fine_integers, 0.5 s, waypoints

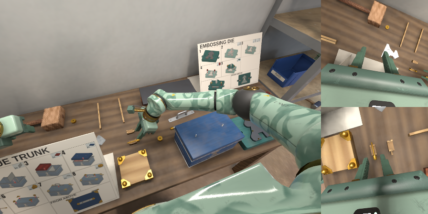R 448 -49 893, 2 47 -88, 100 -5 0, 31. L 475 312 1072, 49 5 -87, 10 -99 0, 44. Base. Camera 100 -26 1502, 58 -21 -78, -34 -94 0
44779,-4867,89254,-19944,-19007,-5030,3100,47509,31169,107176,-30102,-1540,-7872,4447,0,0,0

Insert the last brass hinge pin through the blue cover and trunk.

44434,-4812,83797,-19790,-19147,-4994,3100,47511,31165,107166,-30105,-1542,-7872,4447,-5,9,1
